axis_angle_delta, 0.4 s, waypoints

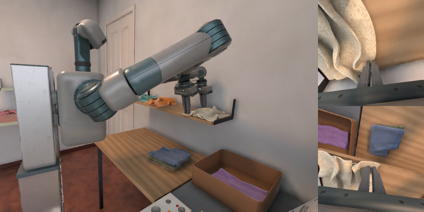R 626 -66 358, 30 9 -95, -27 96 0, 8. L 812 -33 358, 26 0 -96, -2 100 0, 5. Base. Camera -26 -769 564, 52 83 -19, 85 -52 4

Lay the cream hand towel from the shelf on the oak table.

right position: 0.1 0.0 -0.3; rotation: 0.45 0.88 0.15 0.1; gripper: 0.7
left position: 0.1 0.1 -0.4; rotation: 0.60 0.79 -0.13 0.3; gripper: 0.6
base: 0.0 0.0 0.0
